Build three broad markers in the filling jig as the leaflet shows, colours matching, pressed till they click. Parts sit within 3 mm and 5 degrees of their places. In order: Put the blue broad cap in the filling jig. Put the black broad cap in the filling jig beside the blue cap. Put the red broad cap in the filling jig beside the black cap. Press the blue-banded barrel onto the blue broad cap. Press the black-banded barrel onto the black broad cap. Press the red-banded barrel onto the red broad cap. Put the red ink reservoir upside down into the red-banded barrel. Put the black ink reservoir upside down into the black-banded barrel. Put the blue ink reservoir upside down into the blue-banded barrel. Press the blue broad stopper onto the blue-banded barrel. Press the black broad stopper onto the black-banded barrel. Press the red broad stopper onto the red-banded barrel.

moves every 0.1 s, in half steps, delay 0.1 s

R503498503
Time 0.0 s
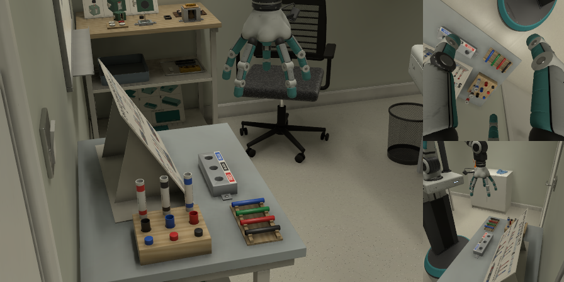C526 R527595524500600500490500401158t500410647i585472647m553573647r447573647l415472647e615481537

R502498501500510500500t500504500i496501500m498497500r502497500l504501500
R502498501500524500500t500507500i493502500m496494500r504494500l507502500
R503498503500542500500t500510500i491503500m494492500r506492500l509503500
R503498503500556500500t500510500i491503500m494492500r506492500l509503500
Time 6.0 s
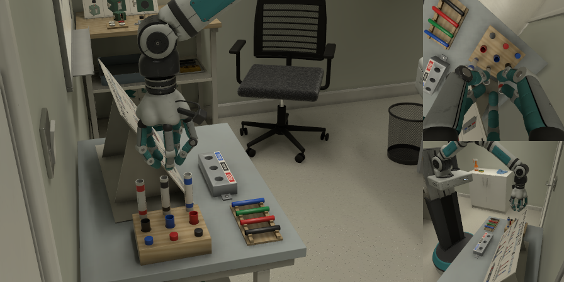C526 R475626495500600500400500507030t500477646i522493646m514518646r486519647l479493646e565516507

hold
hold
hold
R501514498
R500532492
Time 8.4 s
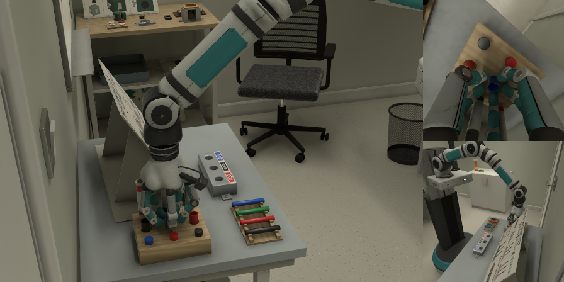C526 R474660493500600500400500508030t500477646i522493646m514518646r486519647l479493646e556536505

R502498501
hold
Rt500503500i498501500m498498500r502497500l502501500
Rt500505500i496501500m497497500r503496500l504501500
Rm497496500r503495499
Rt500505500i496501500m497496500r503495499l504501500
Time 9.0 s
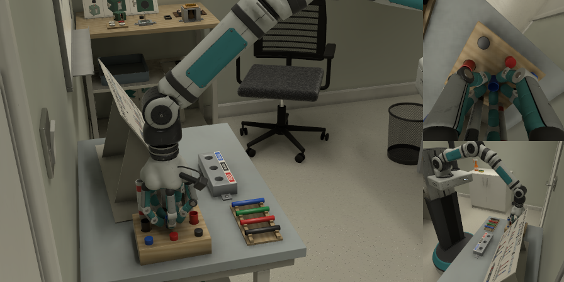C526 R474660493500600500400500508024t500480646i519494646m512516646r488516647l481494646e556536505

Rt500505500i496501500m497496500r503496500l504501500
Rt500505500i496501500m497496500r503497500l504502500
Rt500499500i496501500m500499500r500501500l504502500
Rt500502499i499500500m499498499r501498499l501500500
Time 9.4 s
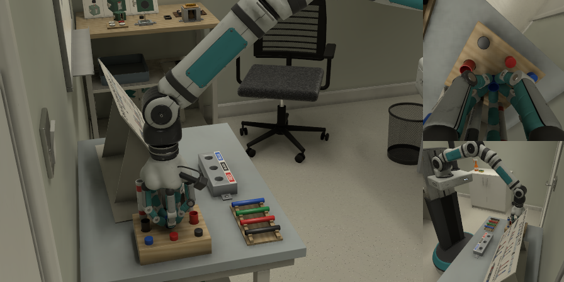C526 R474660493500600500400500508016t500484647i516495647m510514648r490513647l484495647e556536505

Rt500506497i495502497m496494496r504494496l505501497
Rt500509496i490503494m493490494r507490494l509503494
Rt500510495i488504493m492489493r509489493l512504493
hold
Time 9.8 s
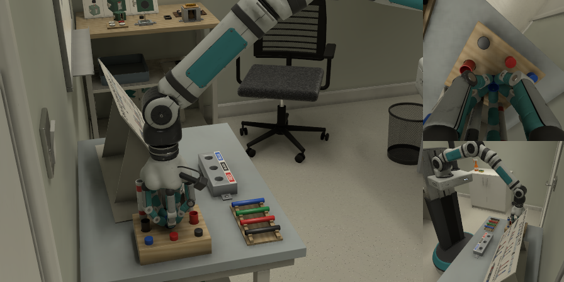C526 R474660493500600500400500508015t500484647i515495646m509513647r491512646l485495646e556536505

R502486499r508490493l511503494
R502464499
R503436495l511502494
R502414493
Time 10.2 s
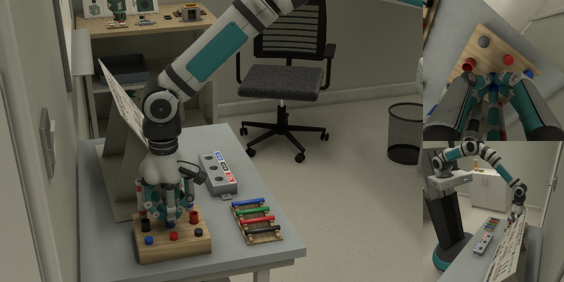C526 R474655492500600500400500508014t500485647i515495646m509513647r491512646l486496646e556534505

R504402501
R511398522
R518410549
R524432574
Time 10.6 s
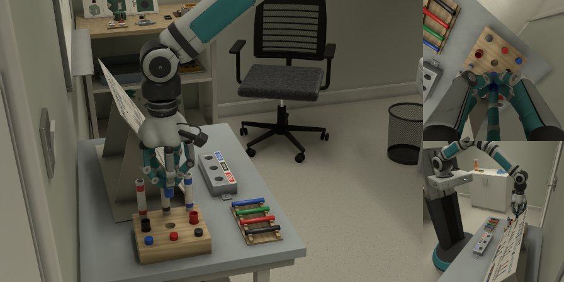C526 R476634494500600500400500508014t500485647i515495646m509513647r491512646l486495646e562521506

R528458594
R528484604
R529504606
R527518607
